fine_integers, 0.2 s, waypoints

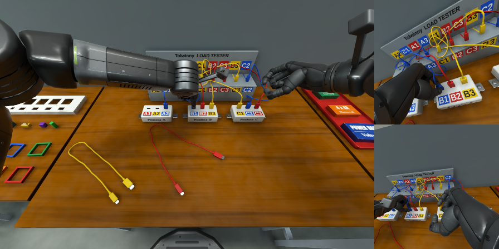R 533 -214 190, 16 69 -70, 97 -23 0, 15, tips 17 26 106, 17 68 108, 7 43 74, -10 40 66, -22 39 60. L 619 -26 63, 9 -18 -98, -98 -18 -6, 0, tips 14 -38 125, 17 -56 126, 7 -45 63, -10 -43 56, -22 -42 51. Base. Head 0 36. Camera 200 -2 426, 65 0 -76, 0 -100 0
53293,-21449,19039,-19787,-15698,-8274,1490,1706,2582,10642,1708,6809,10773,663,4336,7398,-1004,4034,6630,-2168,3885,5982,61866,-2580,6268,23376,-19617,2885,0,1389,-3761,12501,1655,-5604,12624,673,-4540,6283,-1009,-4304,5564,-2187,-4172,5072,0,0,0,-3,6269

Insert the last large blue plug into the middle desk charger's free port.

53315,-21461,18956,-19787,-15693,-8263,1506,1710,2574,10644,1670,6808,10763,663,4411,7337,-1006,4035,6591,-2145,3879,5987,61864,-2574,6190,23371,-19618,2890,0,1538,-3760,12299,1654,-5604,12423,674,-4431,6890,-1008,-4203,6072,-2140,-4073,5528,-5,-3,0,-30,6266
